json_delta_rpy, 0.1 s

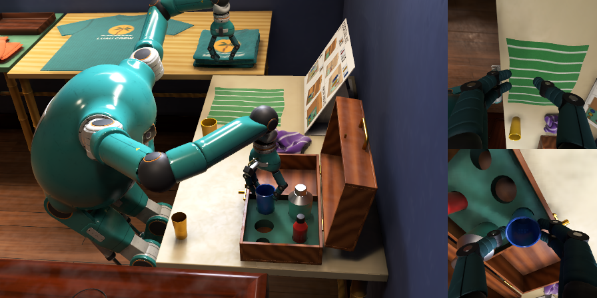R 553 -276 899, 1 0 -100, -87 50 -1, 47, tips 0 -32 145, 12 32 146, -12 32 146. L 345 430 972, 0 0 -100, 100 1 0, 35, tips 0 27 145, 12 -26 146, -12 -26 146. Base. Camera 640 -1384 1825, -14 81 -57, 99 13 -6

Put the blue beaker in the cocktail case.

{"right": {"position": {"x": 0.0, "y": 0.1, "z": -2.6}, "grip": 0.25}}
